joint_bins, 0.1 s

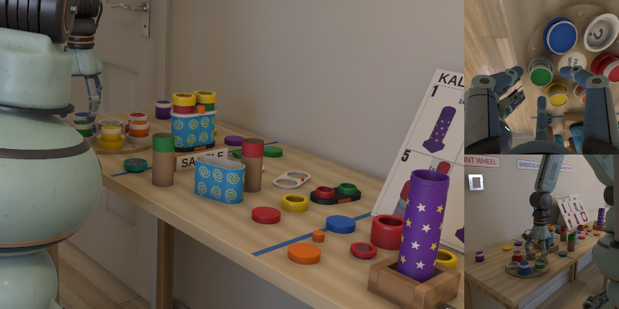R joints -48 27 130 -22 18 105, 221 280 80, 1 1 -100, 81 -59 1, 68, tips 0 -42 147, 36 21 146, -36 21 147. Torso joints 261. Base. Camera -523 -990 451, 66 68 -30, 73 -68 6

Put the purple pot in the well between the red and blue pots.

132 127 118 137 138 114 125 128 128 128 128 128 128 128 128 128 128 128 128 128
